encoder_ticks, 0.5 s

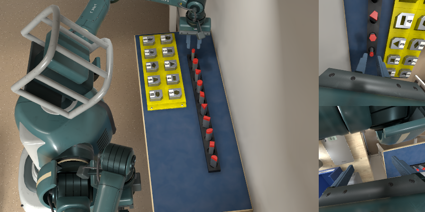R joints 170 76 -110 134 -33 115 -111, 180 -281 304, 0 0 -100, 0 100 0, 110. L joints 105 68 -110 88 -84 85 -80, 471 431 72, 0 0 -100, -99 16 0, 27. Torso joints 373. Base. Camera 218 -812 1429, 6 58 -81, 99 -11 -1
3977,2909,794,3578,1670,3355,783,110,3243,2819,801,3047,1094,3010,1133,27,373,0,0,2048

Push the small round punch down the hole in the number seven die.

3977,2909,794,3578,1670,3355,783,110,3239,2818,801,3046,1093,3006,1133,27,373,0,0,2048
